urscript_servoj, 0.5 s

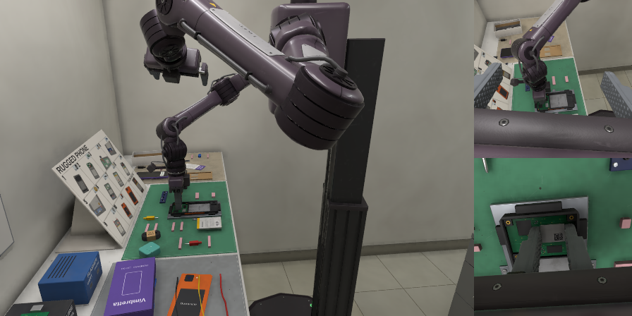R joints 56 11 -88 63 -68 -27 -58, 457 -22 25, 0 0 -100, 24 -97 0, 25. L joints -24 71 49 136 -63 43 -119, 352 174 494, 15 -88 -45, -99 -11 -13, 110. Torso joints 872. Base. Camera 100 932 562, 14 -93 -34, -99 -14 0
servoj([0.9725, 0.1902, -1.5418, 1.1073, -1.1932, -0.4782, -1.0042]) # right
rq_move(196) # right
servoj([-0.4117, 1.2393, 0.8638, 2.3699, -1.0956, 0.7570, -2.0835]) # left
rq_move(0) # left
set_torso([0.872])
set_base([0.000, 0.000, 0.0000])

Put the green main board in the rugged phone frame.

servoj([0.9786, 0.1958, -1.5361, 1.1249, -1.2072, -0.4805, -0.9911]) # right
rq_move(202) # right
servoj([-0.4119, 1.2384, 0.8647, 2.3699, -1.0968, 0.7575, -2.0844]) # left
